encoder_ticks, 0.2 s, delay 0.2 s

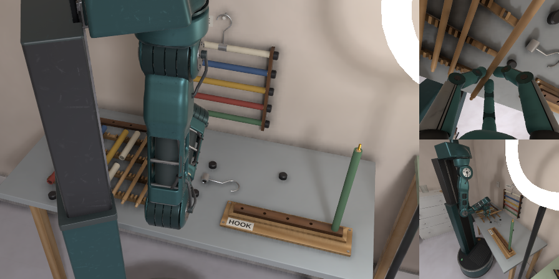R joints -63 -19 127 39 -97 105, 112 211 811, 3 4 -100, 83 -56 0, 15, tips 0 -14 155, 14 8 153, -15 8 153. Torso joints 694. Base. Camera -82 -745 1759, 23 73 -64, 96 -29 2
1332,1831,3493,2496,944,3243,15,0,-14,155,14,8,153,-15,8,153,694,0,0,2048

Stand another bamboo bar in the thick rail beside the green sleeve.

1629,1848,3540,2520,824,3023,0,0,1,148,5,3,148,-6,4,149,694,0,0,2048
